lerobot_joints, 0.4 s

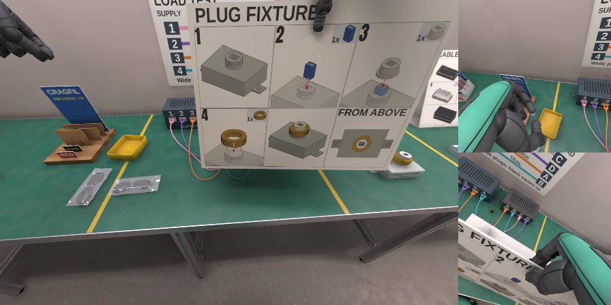R joints 140 32 -85 75 98 -107 49, 533 -141 378, -28 2 -96, 96 -8 -28, 0, tips 16 39 124, 25 50 126, 6 51 124, -10 43 56, -22 42 51. L joints 96 69 -41 107 69 -99 75, 547 338 320, 27 -33 -90, -77 -63 1, 4, tips 18 -33 107, 18 -61 108, 6 -44 74, -10 -40 66, -22 -39 60. Torso joints 157. Base. Head 0 29. Camera 198 1 402, 74 0 -68, 0 -100 0
{"right_j1.pos": 139.9, "right_j2.pos": 32.3, "right_j3.pos": -85.2, "right_j4.pos": 75.0, "right_j5.pos": 98.3, "right_j6.pos": -107.2, "right_j7.pos": 48.6, "right_grip.pos": 0, "right_thumb_x.pos": 15.8, "right_thumb_y.pos": 39.3, "right_thumb_z.pos": 124.2, "right_index_x.pos": 24.5, "right_index_y.pos": 50.1, "right_index_z.pos": 125.7, "right_middle_x.pos": 5.7, "right_middle_y.pos": 51.2, "right_middle_z.pos": 124.5, "right_ring_x.pos": -9.9, "right_ring_y.pos": 43.1, "right_ring_z.pos": 55.9, "right_little_x.pos": -21.9, "right_little_y.pos": 41.6, "right_little_z.pos": 50.7, "left_j1.pos": 96.5, "left_j2.pos": 68.9, "left_j3.pos": -40.5, "left_j4.pos": 107.4, "left_j5.pos": 69.1, "left_j6.pos": -98.7, "left_j7.pos": 74.8, "left_grip.pos": 5, "left_thumb_x.pos": 17.7, "left_thumb_y.pos": -33.0, "left_thumb_z.pos": 106.7, "left_index_x.pos": 18.0, "left_index_y.pos": -61.1, "left_index_z.pos": 107.8, "left_middle_x.pos": 6.4, "left_middle_y.pos": -43.6, "left_middle_z.pos": 73.8, "left_ring_x.pos": -10.0, "left_ring_y.pos": -40.1, "left_ring_z.pos": 66.0, "left_little_x.pos": -21.6, "left_little_y.pos": -39.2, "left_little_z.pos": 59.7, "t1.pos": 157.0, "forward.pos": 0.0, "left.pos": 0.0, "turn_left.pos": 0.0, "pan.pos": 0.1, "tilt.pos": 28.6}

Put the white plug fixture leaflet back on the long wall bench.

{"right_j1.pos": 140.0, "right_j2.pos": 32.5, "right_j3.pos": -85.2, "right_j4.pos": 75.1, "right_j5.pos": 98.4, "right_j6.pos": -107.3, "right_j7.pos": 48.7, "right_grip.pos": 0, "right_thumb_x.pos": 26.3, "right_thumb_y.pos": 83.5, "right_thumb_z.pos": 96.1, "right_index_x.pos": 16.6, "right_index_y.pos": 27.0, "right_index_z.pos": 113.2, "right_middle_x.pos": 4.6, "right_middle_y.pos": 32.2, "right_middle_z.pos": 111.6, "right_ring_x.pos": -10.0, "right_ring_y.pos": 43.3, "right_ring_z.pos": 55.7, "right_little_x.pos": -21.6, "right_little_y.pos": 41.6, "right_little_z.pos": 50.7, "left_j1.pos": 96.5, "left_j2.pos": 69.0, "left_j3.pos": -40.5, "left_j4.pos": 107.6, "left_j5.pos": 69.1, "left_j6.pos": -98.9, "left_j7.pos": 74.9, "left_grip.pos": 5, "left_thumb_x.pos": 17.8, "left_thumb_y.pos": -32.5, "left_thumb_z.pos": 106.7, "left_index_x.pos": 18.1, "left_index_y.pos": -60.8, "left_index_z.pos": 107.7, "left_middle_x.pos": 6.4, "left_middle_y.pos": -43.7, "left_middle_z.pos": 73.6, "left_ring_x.pos": -10.1, "left_ring_y.pos": -40.1, "left_ring_z.pos": 65.5, "left_little_x.pos": -21.4, "left_little_y.pos": -39.2, "left_little_z.pos": 59.8, "t1.pos": 157.1, "forward.pos": 10.5, "left.pos": 4.2, "turn_left.pos": 1.6, "pan.pos": 0.1, "tilt.pos": 28.6}
